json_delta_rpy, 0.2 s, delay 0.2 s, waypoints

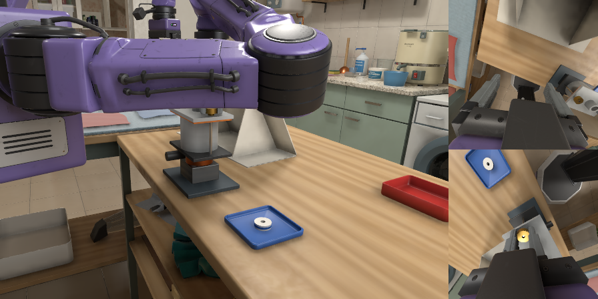R 393 -176 193, 0 0 -100, -82 57 0, 24. L 490 145 259, 0 0 -100, 0 -100 0, 94. Base. Camera -65 -711 328, 65 70 -31, 74 -68 2

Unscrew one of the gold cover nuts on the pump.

{"right": {"position": {"x": 1.1, "y": 0.3, "z": 0.9}, "rotation": {"roll": -0.1, "pitch": 0.0, "yaw": 11.9}, "grip": 0.38}, "left": {"position": {"x": 0.5, "y": 0.1, "z": 0.3}}}
